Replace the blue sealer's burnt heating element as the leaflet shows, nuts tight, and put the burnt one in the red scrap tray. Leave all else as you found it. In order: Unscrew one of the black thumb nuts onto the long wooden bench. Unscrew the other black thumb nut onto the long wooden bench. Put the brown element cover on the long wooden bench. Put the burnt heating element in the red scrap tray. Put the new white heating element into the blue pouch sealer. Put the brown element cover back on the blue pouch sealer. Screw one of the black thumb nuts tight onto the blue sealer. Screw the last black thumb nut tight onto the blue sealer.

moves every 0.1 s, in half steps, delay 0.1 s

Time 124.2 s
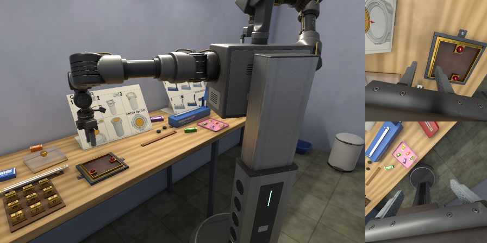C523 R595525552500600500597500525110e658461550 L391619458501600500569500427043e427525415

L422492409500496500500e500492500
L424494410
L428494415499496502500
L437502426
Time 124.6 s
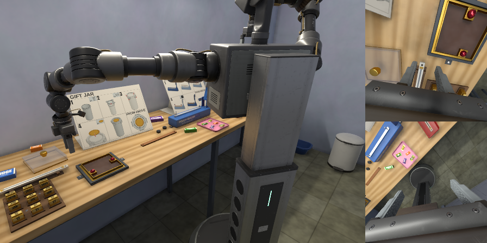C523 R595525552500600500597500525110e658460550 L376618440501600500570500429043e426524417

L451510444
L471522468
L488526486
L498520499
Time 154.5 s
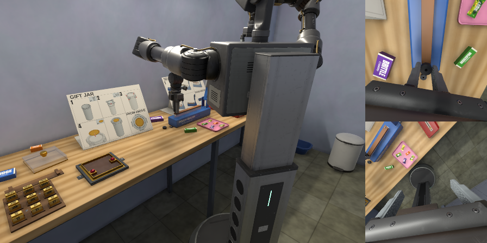C523 R595525552500600500597500525110e659460551 L490617565500600500536500407025e452517529

L499502502500622500500
L499502502500624500500e511480505
L499502502500608500510e502498501
L499502502500530500508
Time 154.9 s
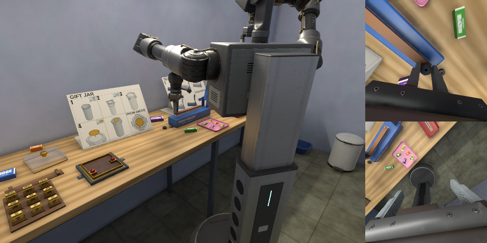C523 R595525551500600500597500525110e659459551 L490617565500600500455500411025e453514530

L498502499500442500500
L498500499500390500500
L501498498500378500500
L502498501500378500500e498518499
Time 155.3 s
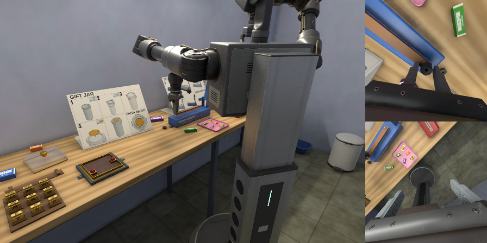C523 R595525552500600500597500525110e659459551 L490618565500600500490500401033e451519529

L500500500500376500500
L500500500500376500500
L500500500500378500500e492516497
L500500500500378500500
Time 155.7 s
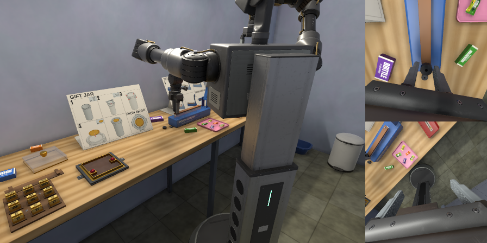C523 R595525552500600500597500525110e658460550 L490618565500600500568500426033e450522528

L500500500500394500466
L500500500500470500500
L500500500500556500500e503488502
L498500499499610502500
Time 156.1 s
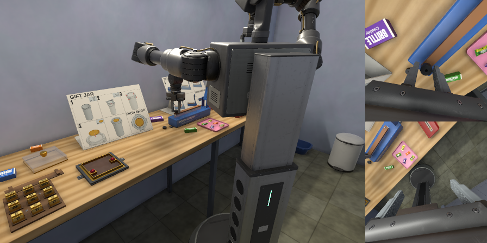C523 R595525552500600500597500525110e659460551 L490618565500600500593500464026e449523528

L498500499499624502500
L498500499500624500500
L498500499500624500500e508478503
L497500500500624500500
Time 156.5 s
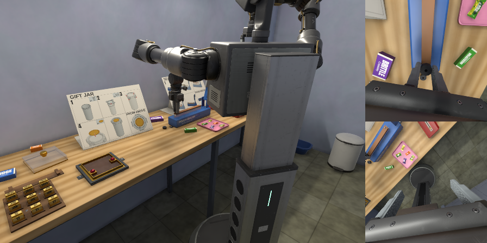C523 R595525552500600500597500525110e659460551 L490618565500600500537500407025e451520529

L497500500500624500500
L497500500500624500500e511478505
L497500500499608502510
L497500500499532502508
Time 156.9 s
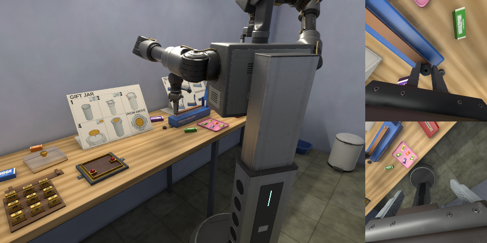C523 R595525552500600500597500525110e659460550 L490618565500600500456500410025e453516530

L497500500500444500500
L499500502500390500500
L500500500500378500500e492518497
L500500500500378500500
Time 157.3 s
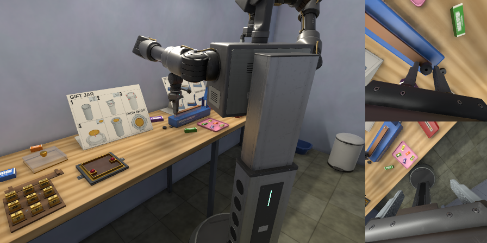C523 R595525552500600500597500525110e659460551 L490618565500600500490500400033e451519529

L500500500502376501500
L501500498500376500500e497516498
L501500498500376500500
L500500500500378500500
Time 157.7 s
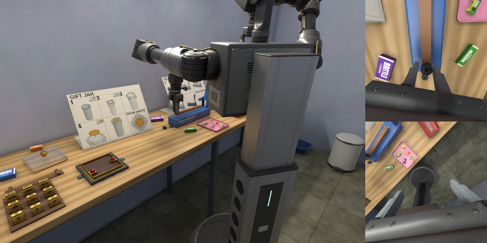C523 R595525552500600500597500525110e659460550 L490618565500600500567500426033e450522528

L500500500500392500466
L500500500500470500500e502500501
L500500500500556500500
L498500499500610500500
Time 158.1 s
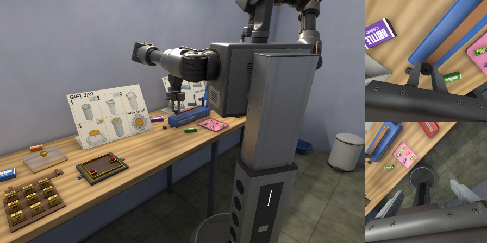C523 R595525552500600500597500525110e659460550 L490618565500600500593500464024e450523528

L498500499500624500500
L498500499499624502500e507480505
L498500499499624502500
L497500500500624500500e511476505
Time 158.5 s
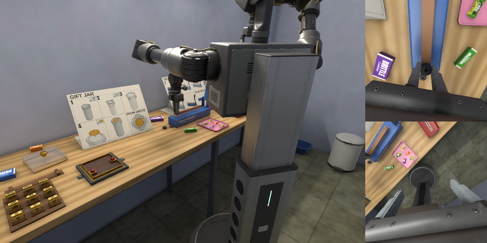C523 R595525552500600500597500525110e659459551 L490618565500600500537500407024e451520529

L497500500500622500500
L497500500500622500500
L497500500500608500510
L499500502500530500500e505494503
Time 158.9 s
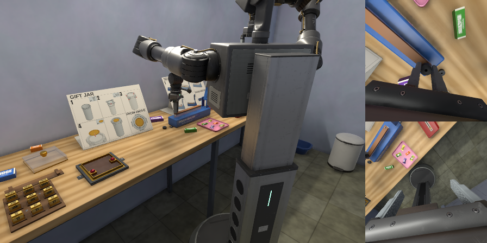C523 R596525552500600500597500525110e659460550 L490618565500600500456500410024e452516529

L499500502500444500500
L500500500502392501500
L500500500502378501500e492516497
L500498500500378500500
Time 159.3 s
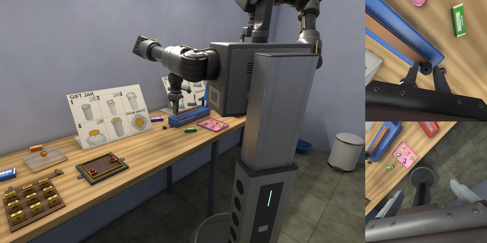C523 R595525552500600500597500525110e659459551 L490618565500600500490500401034e451519529

L500500500500376500500
L500502497500378500500e495518497
L500500500500378500500
L500498500500376500500
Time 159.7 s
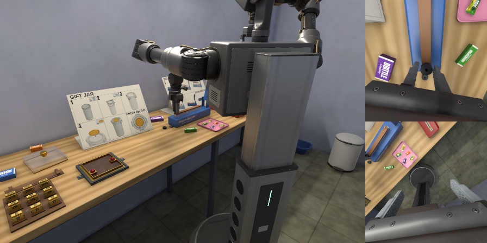C523 R595525552500600500597500525110e659460551 L490618565500600500567500426034e450522528

L501498498500392500466
L500500500500470500500e500502500
L500502500500556500500
L499500502500610500500
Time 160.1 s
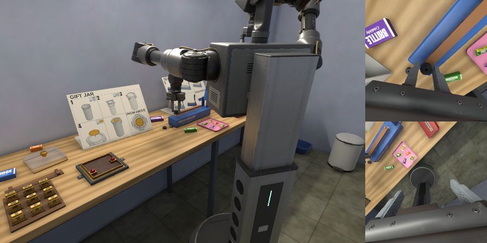C523 R595525552500600500597500525110e659460550 L490618565500600500593500463026e450523528

L499500502500622500500e505482503
L500500500500624500500
L500500500500624500500e509474504
L500500500500624500500
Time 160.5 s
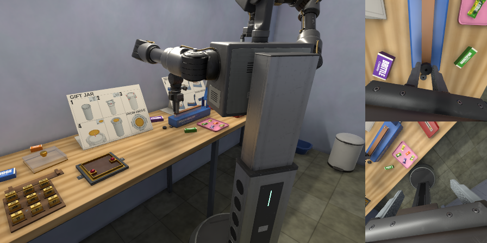C523 R595525552500600500597500525110e659459551 L490618565500600500536500407025e451520529

L500500500500622500500
L500500500500622500500
L500500500500616500500e513478506
L500500500499578502500
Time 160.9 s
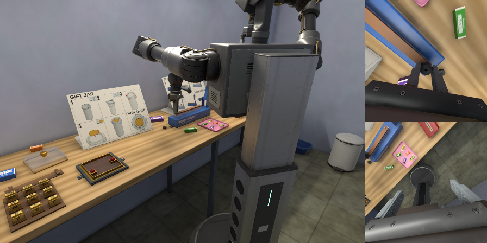C523 R595525552500600500597500525110e658460550 L490618565500600500456500410025e452516529

hold
L500500500500506500500
hold
hold
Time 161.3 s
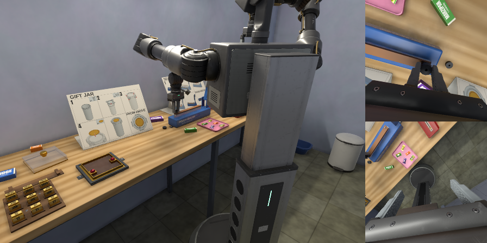C523 R595525552500600500597500525110e658460550 L490618565500600500435500424025e453515530

L500500500500454500510
L500500500500408500509
L500500500500380500500
L500500500500378500500
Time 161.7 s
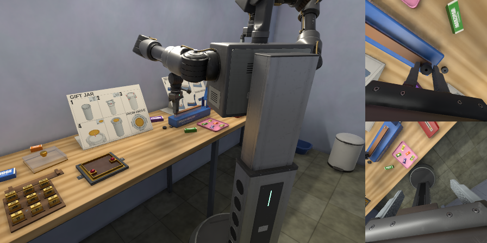C523 R595525552500600500597500525110e659460550 L490618565500600500480500402034e452518529

L500500500500376500500e492518497
L500500500500378500500
L500500500500378500500
L500500500500376500500e497512498
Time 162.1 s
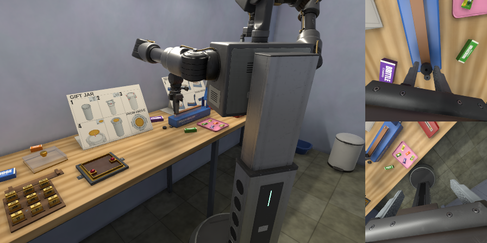C523 R595525552500600500597500525110e659459551 L490618565500600500559500419034e450522529

L500500500500376500500
L500498500500392500466
L501498498500472500500
L500500500500558500500
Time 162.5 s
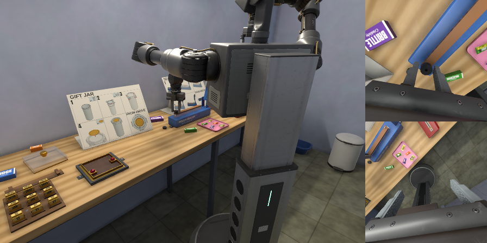C523 R595525552500600500597500525110e659460550 L490617565500600500595500469026e449524528

L500500500500610500500e503482502
L500500500500622500500
L500500500500622500500
L500500500500624500500e509478504
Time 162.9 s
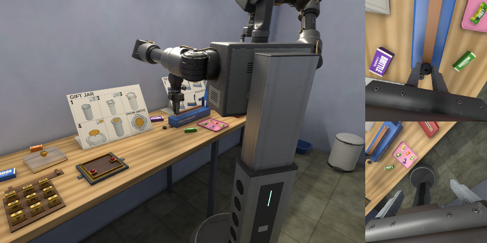C523 R595525552500600500597500525110e659459551 L490618565500600500546500411026e450521529

L498500499500624500500
L497500500500624500500
L499500502500622500500
L499500502500608500510e513480506
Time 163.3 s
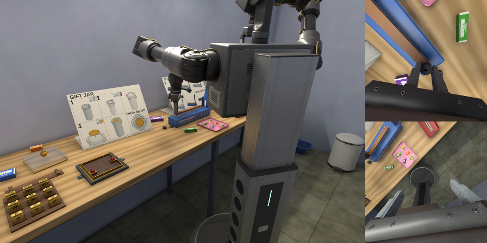C523 R595525552500600500597500525110e659460550 L490618565500600500465500406026e452517529

L499500502500530500508
L499500502500444500500
L500500500500392500500
L498500499500378500500
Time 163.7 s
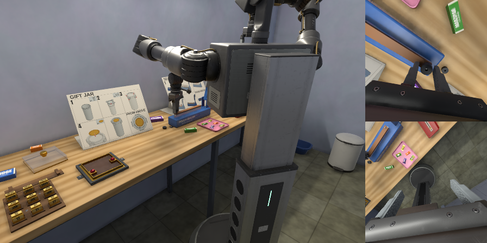C523 R595525552500600500597500525110e658460550 L490618566500600500479500402034e452518529

L500500497500376500500e492518497
L500500500500376500500
L502500501500378500500
L500500500500376500500e497516498
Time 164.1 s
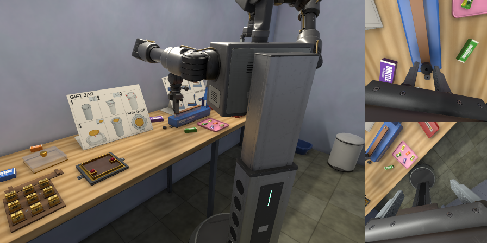C523 R595525552500600500597500525110e659459551 L490618565500600500559500419034e450522528

L500500500500376500500
L500498500500392500466
L501500498500470500500
L501500498500556500500e503488502
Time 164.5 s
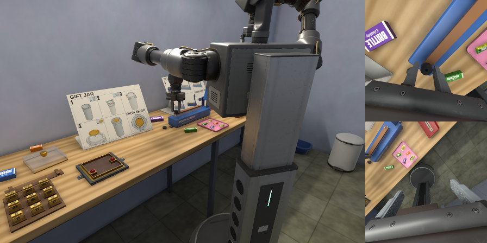C523 R595525552500600500597500525110e659460550 L490617565500600500595500469034e449524528

L500500500500610500500
L500498500500624500500
L500500500500624500500
L498500499500622500500e509478504
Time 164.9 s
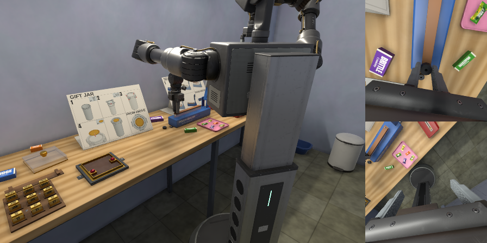C523 R595525552500600500597500525110e659459551 L490618565500600500546500411025e450521528

L497500500500622500500
L499500502500624500500
L499500502499624502500
L499500502500606500510e513478506
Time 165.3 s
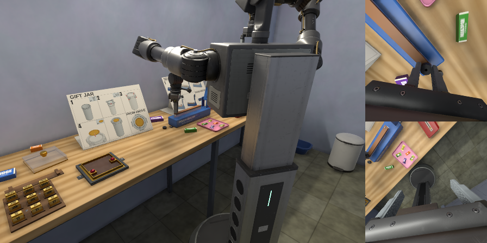C523 R595525552500600500597500525110e659460550 L490618565500600500464500407025e452517529

L499500502500528500509
L499500502500444500500
L500500500500392500500
L498498499500378500500
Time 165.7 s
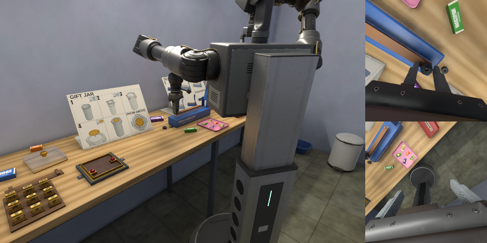C523 R595525552500600500597500525110e659460550 L490618566500600500479500402034e452517529

L500500497500376500500
L500500500500376500500e498516499
L500500500499376502500
L502498501500378500500
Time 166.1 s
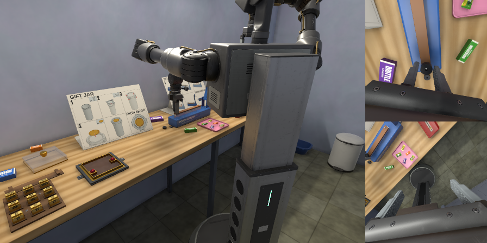C523 R595525552500600500597500525110e658460550 L490618565500600500559500419034e450521529

L501498498500378500500
L501502498500392500466e494512498
L498502499500470500500
L500500500500556500500
